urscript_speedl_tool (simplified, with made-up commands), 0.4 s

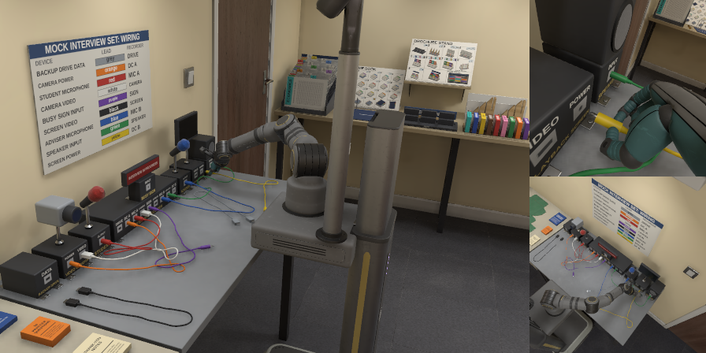R -198 774 2003, -48 86 17, 34 0 94, 2, tips 15 28 90, 15 47 92, 5 38 53. Base. Camera 806, 1 36 93, 100 -4 0

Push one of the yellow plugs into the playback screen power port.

speedl(in_tool([0.013, 0.003, 0.011, -0.02, -0.08, 0.04]), a=5)
rq_move(255)
set_thumb([0.000, 0.000, 0.000])
set_index([0.000, 0.000, 0.000])
set_middle([0.000, 0.000, 0.000])
set_base([0.000, 0.000, 0.000])
